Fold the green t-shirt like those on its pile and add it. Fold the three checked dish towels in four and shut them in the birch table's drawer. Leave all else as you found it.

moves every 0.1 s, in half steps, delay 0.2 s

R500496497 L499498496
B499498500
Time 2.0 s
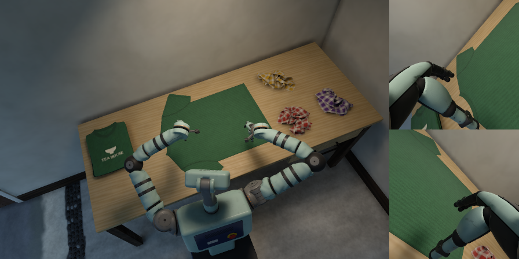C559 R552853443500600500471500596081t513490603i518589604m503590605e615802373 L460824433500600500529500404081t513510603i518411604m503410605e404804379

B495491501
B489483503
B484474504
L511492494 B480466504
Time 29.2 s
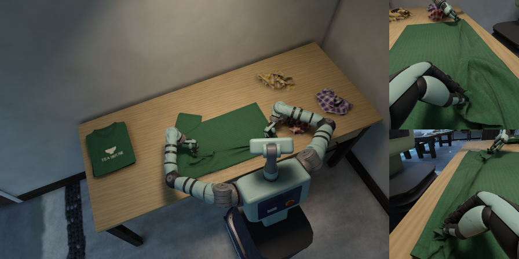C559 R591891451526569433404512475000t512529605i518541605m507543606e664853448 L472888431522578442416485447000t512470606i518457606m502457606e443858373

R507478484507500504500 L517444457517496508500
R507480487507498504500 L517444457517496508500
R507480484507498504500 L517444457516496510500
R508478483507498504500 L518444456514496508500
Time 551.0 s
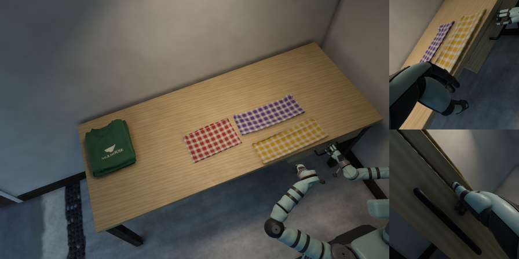C559 R684922443473564572477423560000t554581567i520567588m504571593e772889385 L615872385500600494503494400026t513480605i517441605m503441605e568845310

R501524499
R500522497
R501520496
R501516496e490506501
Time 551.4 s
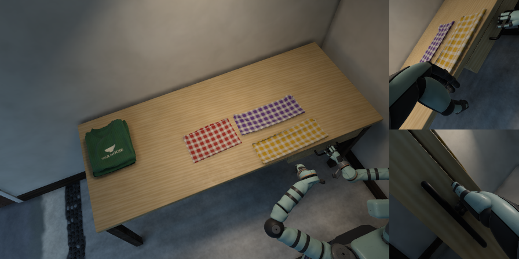C559 R684928443473564572477423560000t554581567i520567588m504571593e771892384 L615872385500600494503494400026t513480605i517441605m503441605e568845310

R501512496
R501510496
R501508496
R503506494
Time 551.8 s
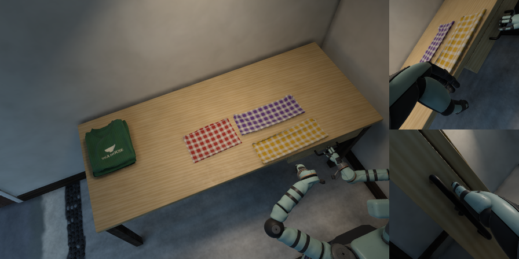C559 R684932443473564572477423560000t554581567i520567588m504571593e770893384 L615872385500600494503494400026t513480605i517441605m503441605e568845310

hold
hold
Rt500499501
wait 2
R503498494
R506498489
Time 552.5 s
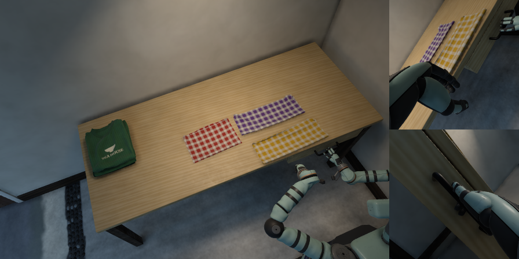C559 R685933442473564572477423560000t554581566i520567588m504571593e770894383 L615872385500600494503494400026t513480605i517441605m503441605e568845310

R506496486t501499501
R506496483
R507496482i499497498
R507494479i499495498
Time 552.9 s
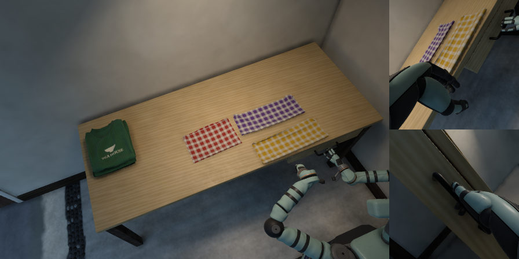C559 R685933441473565571477424561000t554581567i520571590m504571593e771894383 L615872385500600494503494400026t513480605i517441605m503441605e568845310

R508494477t501498501i499494497
R508494477i499493497
R508494477i499493497
R508496477i499493497
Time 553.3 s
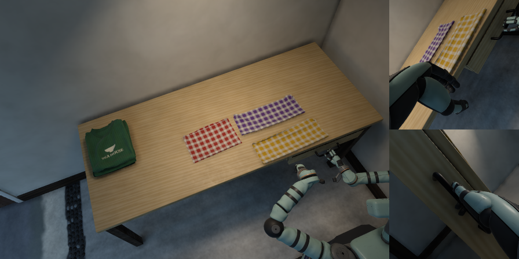C559 R686933438473565571477424561000t554580567i520571589m504571593e773895382 L615872385500600494503494400026t513480605i517441605m503441605e568845310

R508496477t500499501i499493497
R507496479i500492497
R507496484i500492497
hold
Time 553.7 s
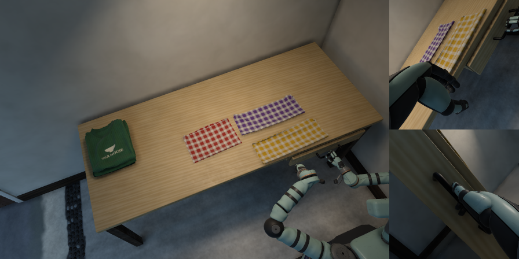C559 R687933436473565571477424561000t553580566i519570588m504571593e774895381 L615872385500600494503494400026t513480605i517441605m503441605e568845310

Ri499492497
Rt501499502
R504496487i499492496e497498500
R510496476
R514496463
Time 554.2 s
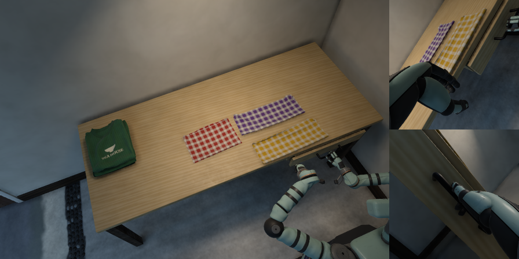C559 R687933435473565571477424561000t554580567i519568588m504571593e774895381 L615872385500600494503494400026t513480605i517441605m503441605e568845310

R515496459t501499502
R515498459i500493497
R517498457
R517498457e513506490
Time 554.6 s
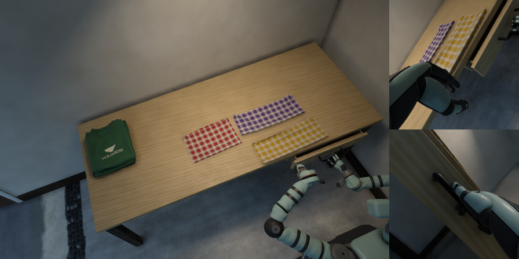C559 R689933429473565571477424561000t554581567i519567587m504571593e777896379 L615872385500600494503494400026t513480605i517441605m503441605e568845310

R517498457t502498502
R515498459
R515498459i499493498
R517498457t501498502
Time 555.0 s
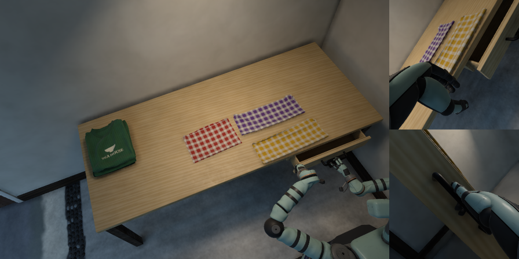C559 R692933422473565571477424561000t555581567i520567587m504571593e780896377 L615872385500600494503494400026t513480605i517441605m503441605e568845310

R517498457t502497502
R515498459t501498501i500494498
R517498460e510506490
R518498459t501498501e510506490
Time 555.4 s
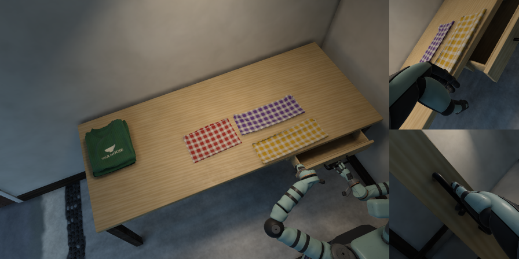C559 R695933415473565571477424561000t554580567i519567588m504571593e783898373 L615872385500600494503494400026t513480605i517441605m503441605e568845310

R517498457t500498501i499494498e510508487
R515498459
R515498459t500499501
R517498457t502498502
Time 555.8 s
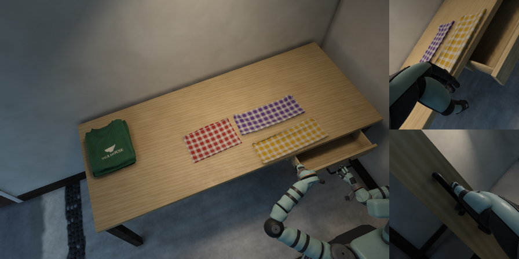C559 R698933407473565571477424561000t554580567i519567588m504571593e786899371 L615872385500600494503494400026t513480605i517441605m503441605e568845310

R517498457
R517498460i499494498
R511498472t500499501
hold
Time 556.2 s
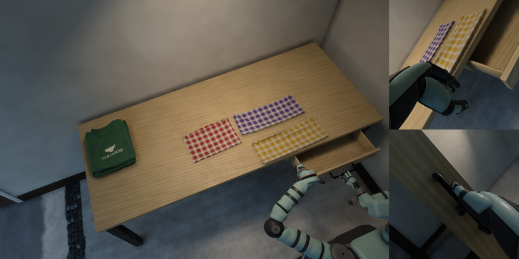C559 R700933401473565571477424561000t554580567i519567588m504571593e789901368 L615872385500600494503494400026t513480605i517441605m503441605e568845310

hold
Rt500500501
R506498491
R508498483i500495498
R511498474t501499502
R513498470e504504493
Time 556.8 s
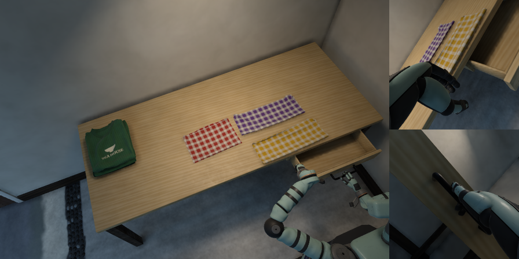C559 R700933400473565571477424561000t554580567i519568588m504571593e789901367 L615872385500600494503494400026t513480605i517441605m503441605e568845310

R513498470e504502496
R511498472t499499501
R513498473t498500501
R510498479i499494497
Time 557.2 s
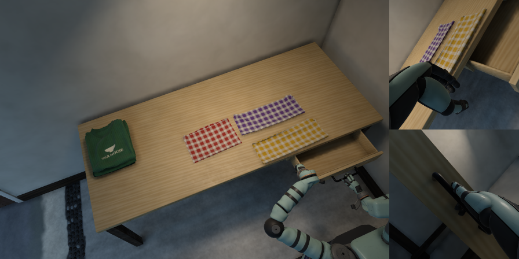C559 R702933396473565571477424561000t554581567i520568588m504571593e790902366 L615872385500600494503494400026t513480605i517441605m503441605e568845310

Rt501498501
Ri499493497
hold
R506496489
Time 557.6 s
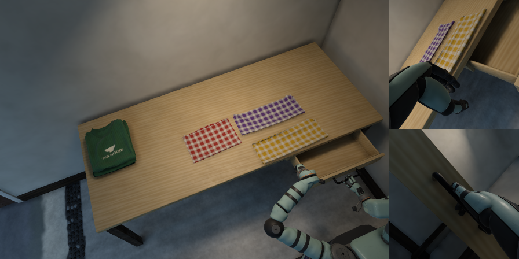C559 R703933394473565571477424561000t553581567i519568588m504571593e791902365 L615872385500600494503494400026t513480605i517441605m503441605e568845310

R508496480i499493498
R513496470
R515498465
R514498466
R510498476t501499502
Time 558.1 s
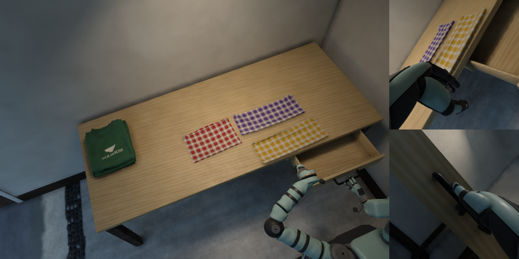C559 R704933391473565571477424561000t553580567i519568588m504571593e792903363 L615872385500600494503494400026t513480605i517441605m503441605e568845310

hold
hold
R508498480
R514498469t502498501
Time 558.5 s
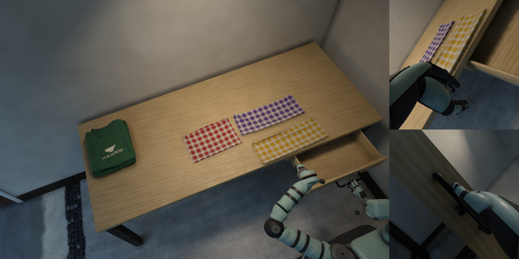C559 R705933388473565571477424561000t554581567i519568588m504571593e792903362 L615872385500600494503494400026t513480605i517441605m503441605e568845310

R515498465e506504489
R514498469e503504491
R511498477
hold
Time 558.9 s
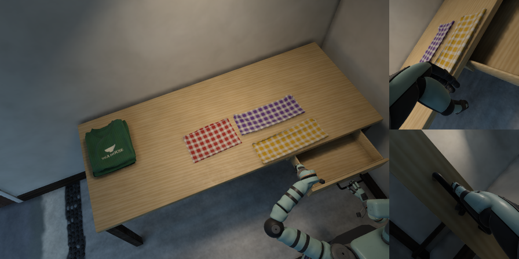C559 R707933384473565571477424561000t554581567i519568588m504571593e794904360 L615872385500600494503494400026t513480605i517441605m503441605e568845310

hold
hold
R508498480
R513498470
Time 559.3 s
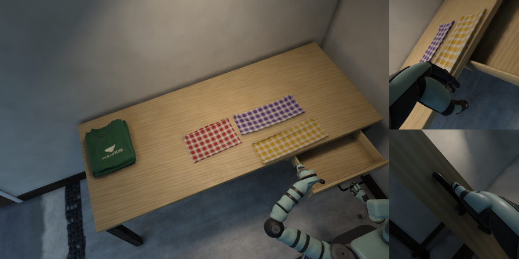C559 R707933383473565571477424561000t554580567i519568588m504571593e794904359 L615872385500600494503494400026t513480605i517441605m503441605e568845310

R514498466
R512498467t502498501
R510498476
Ri500494498
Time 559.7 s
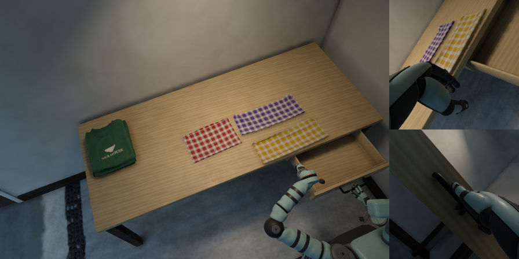C559 R709933378473565571477424561000t554580567i519568588m504571593e795906356 L615872385500600494503494400026t513480605i517441605m503441605e568845310

R506498491
hold
R506498489
R508498480
R511498472
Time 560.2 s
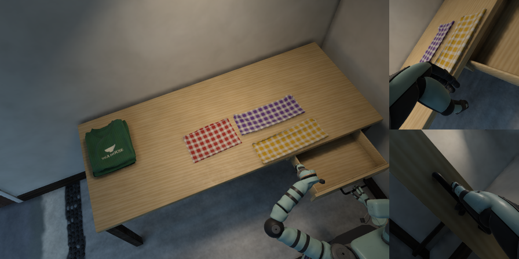C559 R709933377473565571477424561000t554580567i520568588m504571593e796906356 L615872385500600494503494400026t513480605i517441605m503441605e568845310

R514498466e504504490
R512498467
R510498479i499494497
R506498486
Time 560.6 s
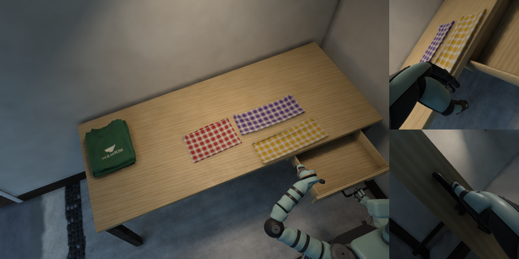C559 R711933372473565571477424561000t554580567i520568588m504571593e797907354 L615872385500600494503494400026t513480605i517441605m503441605e568845310

Rt501499501
Ri499494498
hold
R503498497506500503500
R501498501509500503500i499494498
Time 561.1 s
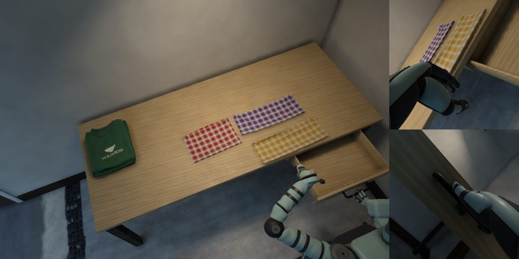C559 R711933372473565571477424561000t554580567i520568588m504571593e797907353 L615872385500600494503494400026t513480605i517441605m503441605e568845310

R500496506511500503500
R499496507510500504500
R499494507511500506500
R499492507513500504500t500499501i499500500
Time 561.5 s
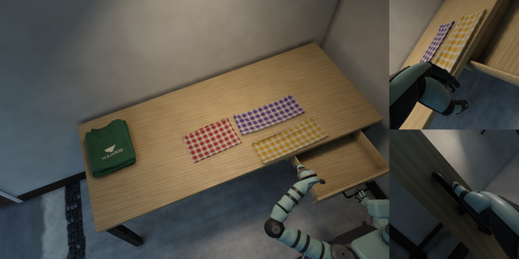C559 R711932373472561574479421557000t555580567i519563586m504571593e796907354 L615872385500600494503494400026t513480605i517441605m503441605e568845310

R497484506516500504500i500501500
R497474506517500506500t499501500i500502501
R499466504518500507500t499501499i501503501
R499464501516500507500i501504501e494494514
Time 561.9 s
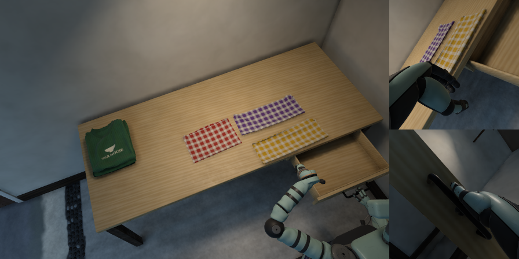C559 R710929375470551580482414548000t555579568i518564587m504571593e795907354 L615872385500600494503494400026t513480605i517441605m503441605e568845310

R499476501510500504500i501503501e494496511
Re497498506
hold
hold
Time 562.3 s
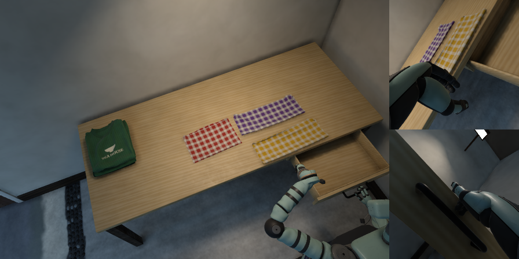C559 R710924376468544584484410541000t554580567i519567588m504571593e795907356 L615872385500600494503494400026t513480605i517441605m503441605e568845310

R500492497e508502480 L501490496
R500476497501500501500e525498438 L501474496501500501500e506476494
R501458496e532486405 L503454494e510454490
R501446496503498500500e526476394 L503442491503500500500e513444487
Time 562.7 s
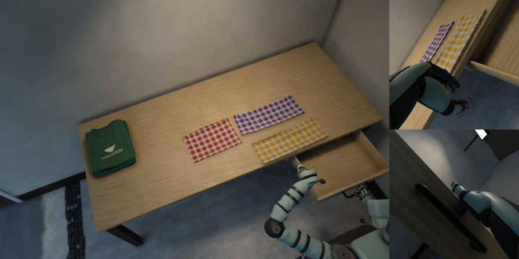C559 R710922376468544584485410541000t554580567i520567588m504571593e797907349 L615870385499600494503494400026t513480605i517441605m503441605e569843309

R501442496e518476394 L503440494e514444489
R501454499500500500500e506476414 L500454500e513452493
R500462500e498476425 L497464503e511458494
R500464500e492478422 L497464503e511458494
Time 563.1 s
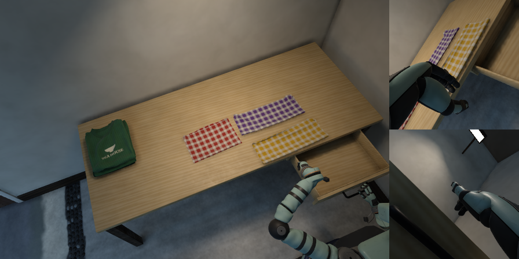C559 R710910376468542585485409540000t554580567i520567588m504571593e802901328 L616857384499600496503496400026t513480605i517441605m503441605e571830306

R501468499e488480418 L500468500500500500500e513460496
R501478499499500499500e481482420 L500480500497500500500e511468497
R501492499e480494435 L500496500e507486501
Re488504466
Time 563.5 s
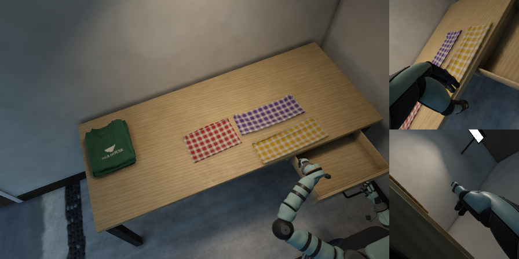C559 R710904376468543584484410540000t554580567i520567588m504571593e799897310 L616851385500600494503494400026t513480605i517441605m503441605e574821304

R500500500499500501500
L500494503
hold
R499492501499498499500
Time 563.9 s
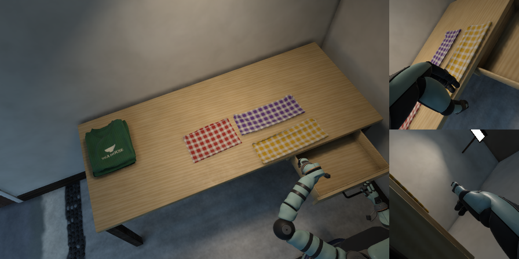C559 R710905376468544584484410541000t554580567i520567588m504571593e798897305 L615852385500600494503494400026t513480605i517441605m503441605e574821305

R485484524489494494500 L503492500503508500500
R473474547480490492500 L501492507504514499500
R469466554477488489500e491500572 L500494511504516499500
R471464550477486489500e494490586 L501494510503518500500
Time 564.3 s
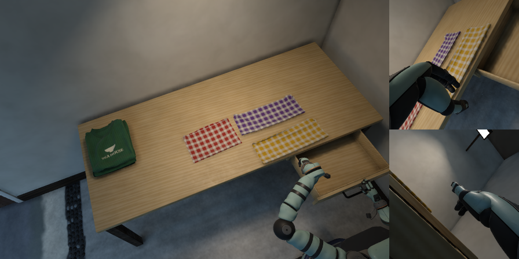C559 R707902382467552579480414547000t554580567i520567588m504571593e796898310 L615852386500600495498495400026t513480605i517441605m503441605e574822305

R473464544477484489500e498480591 L503494508503516500500
R476464538480482489500e501468596 L504496507503514500500
R476462536483480486500 L504496507503514500500
R476462533483478486500 L504498507501514499500
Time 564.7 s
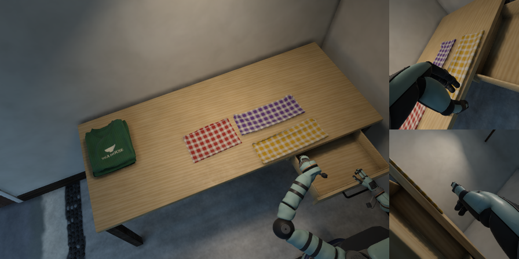C559 R700896392463566565466425557000t554580567i520567588m504571593e796894330 L616851389499600497485497401026t513480605i517441605m503441605e574824306

R478462531483476486500 L506498508501514499500
R479462530483476486500 L506498508503514500500
R480460528483478486500 L504500507503514500500
R480460526484478485500 L504500507501514499500
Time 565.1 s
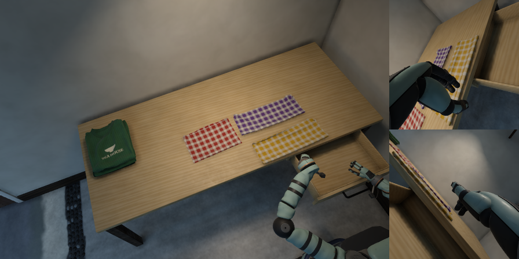C559 R695888399462578550448437558000t554580567i520567588m504571593e797879350 L617852391500600499475499403026t513480605i517441605m503441605e575826307

R480460526484478485500 L506500508501512499500
R482460524483478486500 L507500510503512500500
R480460523483478486500 L506500511501514501500
R479460521484478487500 L506500511501514501500
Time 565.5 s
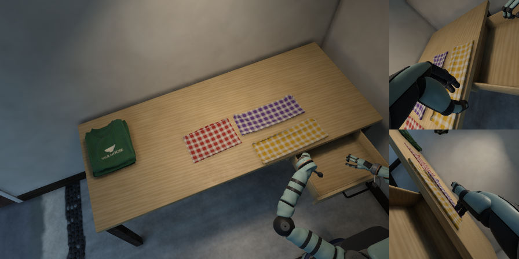C559 R691881404465587534432451555000t554580567i520567588m504571593e795860365 L618852394500600500465500406026t513480605i517441605m503441605e576828309

R479462519486478486500 L507500513501512499500
R477464517487478485500 L509500514501514499500
R476464516490476485500 L509500517503514500500
R476464513493474484500 L510500518503514500500
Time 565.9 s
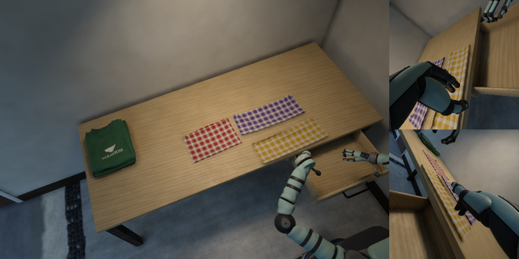C559 R686873409471594519419465547000t554580567i520567588m504571593e790845373 L619853397500600500455500411026t513480605i517441605m503441605e578830313

R473464510493474484500 L510500521501514499500
R472466509493476484500 L511500523501514499500
R470466507496476484500 L510502524500514500500
R470466507496474484500 L511502525501514501500
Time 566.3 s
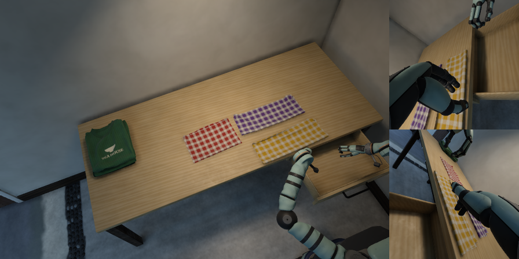C559 R681866412480597509408478532000t554580567i520567588m504571593e781838379 L622854402501600501446502416026t513480605i517441605m503441605e582831318

R470466504494474483500 L513502527503514500500
R473470502494478486500 L511502525503512500500
R483480500497488492500 L507500513
L504496501
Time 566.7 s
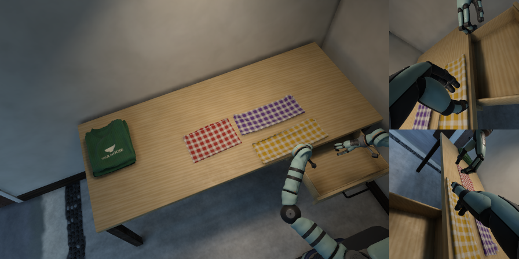C559 R675860414490600502401490514000t554580567i520567588m504571593e768833384 L624855409501600502437502422026t513480605i517441605m503441605e588833324

L503494497500500500500
L501496496
hold
hold
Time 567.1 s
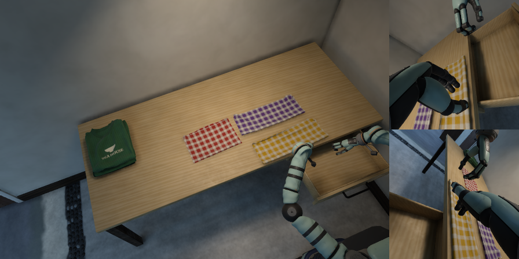C559 R674859414492600502401491513000t554580567i520567588m504571593e767833384 L625855409501600502437502423026t513480605i517441605m503441605e588833324

hold
hold
L499498499
hold
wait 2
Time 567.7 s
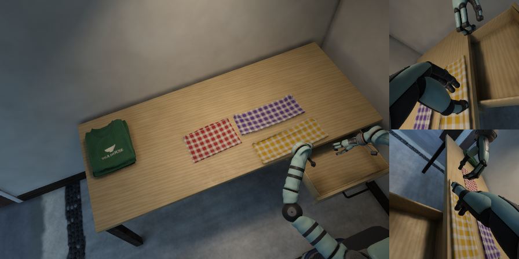C559 R674859414492600502401491513000t554580567i520567588m504571593e767833384 L624856410501600502437502423026t513480605i517441605m503441605e588833325

Rt502498502i500501503m500500501
Rt510479514i499506511m500503504
Rt503453529i499514515m499509508
Rt478431535i499517512m499515510
Rt455430523i499513505m499514507
Rt460453510
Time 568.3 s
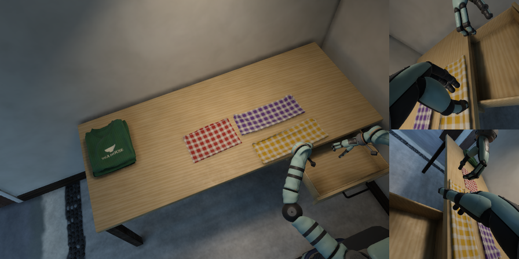C559 R674859414492600502401491513045t551526601i519585604m504583603e767833384 L624856410501600502437502423026t513480605i517441605m503441605e589833325

Rt472475499i499502500m500504501
Rt488489497
Rt493495498
hold
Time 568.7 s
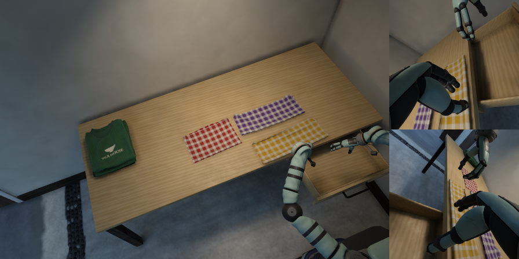C559 R674859414492600502401491513081t516492604i518589604m503589605e767833384 L624856410501600502437502423026t513480605i517441605m503441605e589833325

B503502497
B513507490
B525512481
B536518473
